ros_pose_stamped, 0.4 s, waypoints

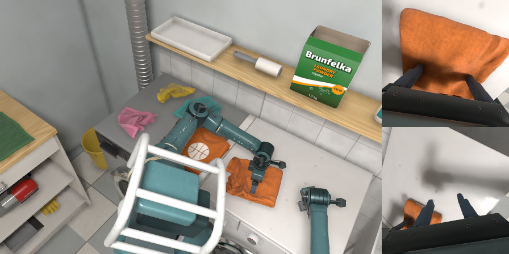R 580 73 965, 30 22 -93, -11 -96 -26, 56. L 479 286 874, 1 0 -100, -60 -80 0, 105. Base. Camera 1 -293 1998, 19 64 -75, 96 -28 1
right_pose: {position: {x: 0.5802, y: 0.0726, z: 0.9650}, orientation: {x: -0.979, y: 0.072, z: -0.145, w: 0.123}}
right_gripper: {position: 0.0565}
left_pose: {position: {x: 0.4789, y: 0.2861, z: 0.8735}, orientation: {x: -0.949, y: 0.315, z: -0.003, w: 0.000}}
left_gripper: {position: 0.1049}
base: {forward: 0.0000, left: 0.0000, turn_left: 0.000}

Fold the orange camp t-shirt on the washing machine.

right_pose: {position: {x: 0.5806, y: 0.0729, z: 0.9646}, orientation: {x: -0.979, y: 0.072, z: -0.144, w: 0.123}}
left_pose: {position: {x: 0.4703, y: 0.2809, z: 0.8715}, orientation: {x: -0.976, y: 0.217, z: 0.000, w: -0.004}}
